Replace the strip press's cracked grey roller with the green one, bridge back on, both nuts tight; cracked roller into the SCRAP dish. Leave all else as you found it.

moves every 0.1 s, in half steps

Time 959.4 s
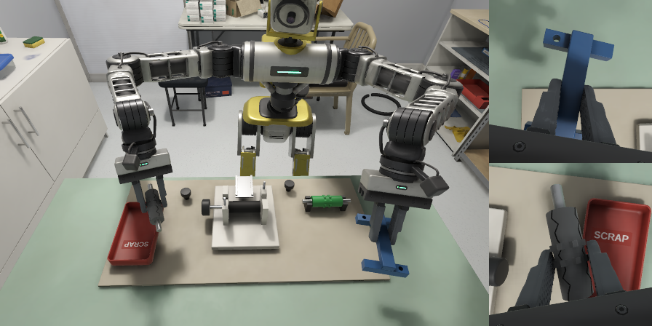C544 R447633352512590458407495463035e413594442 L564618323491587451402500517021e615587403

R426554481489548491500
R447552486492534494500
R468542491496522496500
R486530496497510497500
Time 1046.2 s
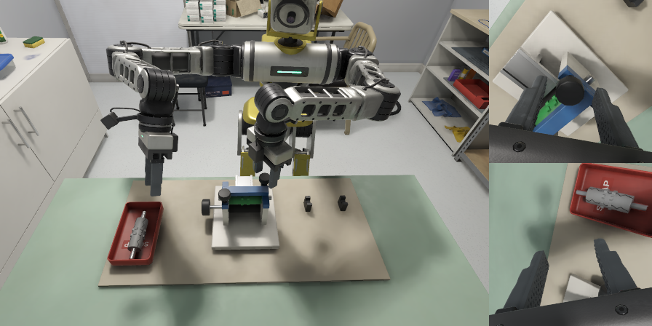C544 R449616352488587452453538580050e418585438 L512628372500600500554500416050e577588399

L510458493496490501500
L528458486490478504500
L545462475484462509500
L567474464477444516500
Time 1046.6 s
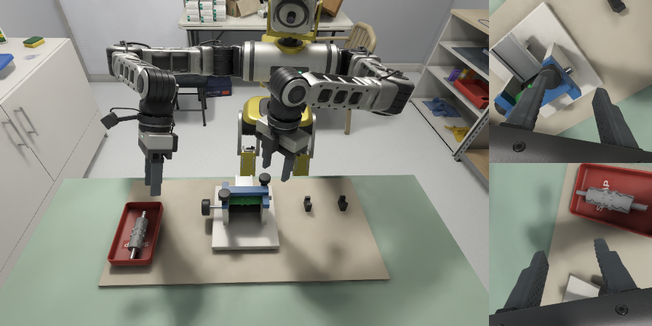C544 R449616352488587452453538580050e418585438 L519619368496599490571496430050e584584399

L583486455472432520500
L592494452472428525500
L592496452471428531500
L584494456476434533500
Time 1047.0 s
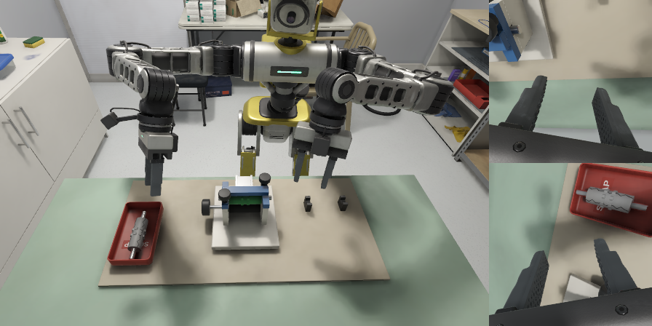C544 R449616352488587452453538580050e418585438 L538618357488593466597503475050e607585401

L571494463480444532500
L551496473487460525500
L532498485492476515500
L515498492495488507500
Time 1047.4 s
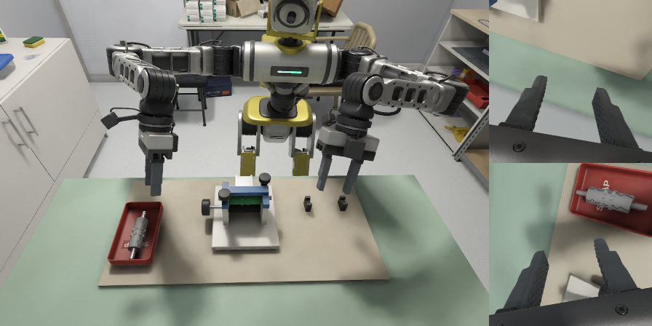C544 R449616352488587452453538580050e418585438 L548617352484587454598518500050e620588405

hold
hold
hold
hold
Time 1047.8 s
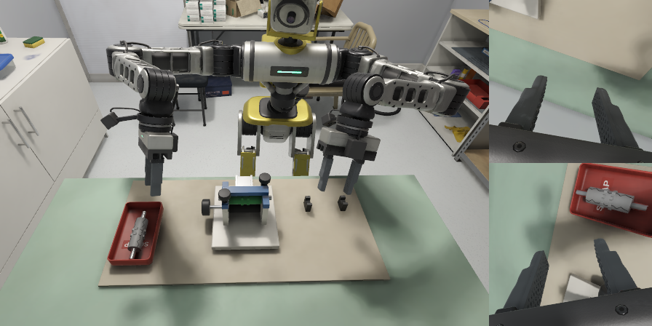C544 R449616352488587452453538580050e418585438 L548617352484587454598518501050e621588405

hold
hold
hold
hold
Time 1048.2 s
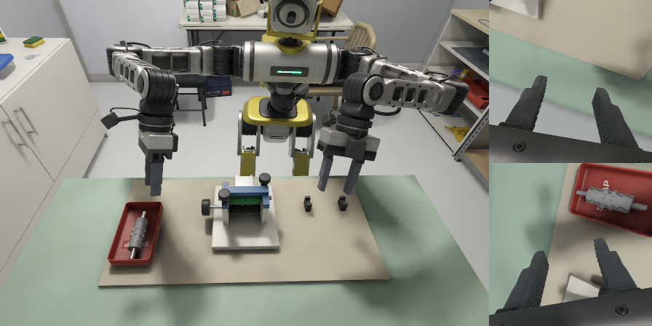C544 R449616352488587452453538580050e418585438 L548617352484587454598518501050e621588405

done
